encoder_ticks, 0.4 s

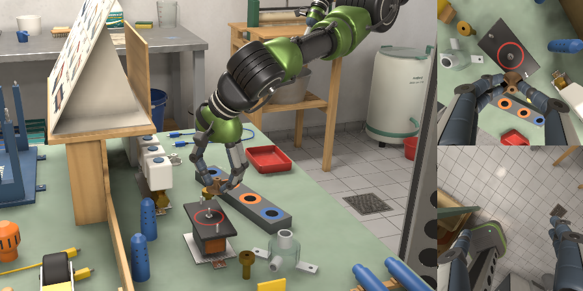R joints 55 -7 100 37 -111 53, 327 -441 172, 16 -7 -99, -24 -97 3, 126, tips 0 -75 146, 12 74 147, -12 74 147. L joints 61 9 74 40 -75 98, 359 586 122, 0 0 -100, 97 -22 0, 22, tips 0 22 146, 12 -18 146, -12 -18 147. Torso joints 845. Base. Camera 121 1376 548, 27 -88 -39, -96 -29 1
2674,1969,3191,2464,784,2654,126,0,-75,146,12,74,147,-12,74,147,2744,2154,2892,2499,1197,3164,22,0,22,146,12,-18,146,-12,-18,147,845,0,0,2048

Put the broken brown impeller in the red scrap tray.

2673,1969,3191,2464,784,2654,126,0,-75,146,12,74,147,-12,74,147,2646,1980,3089,2499,1157,3153,7,0,-3,135,12,-2,140,-12,2,140,845,0,0,2048
